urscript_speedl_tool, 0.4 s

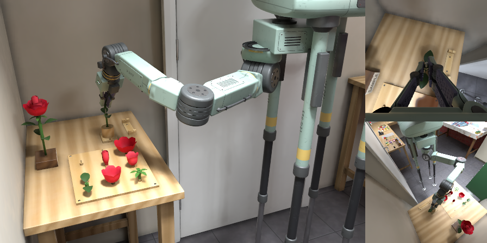R -300 486 1280, -31 84 44, 81 -1 59, 9. Base. Camera 635, -1 41 91, 100 1 0

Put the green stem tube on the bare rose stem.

speedl(in_tool([-0.026, 0.002, 0.039, 0.00, 0.00, 0.00]), a=5)
rq_move(242)
set_base([0.000, 0.000, 0.000])
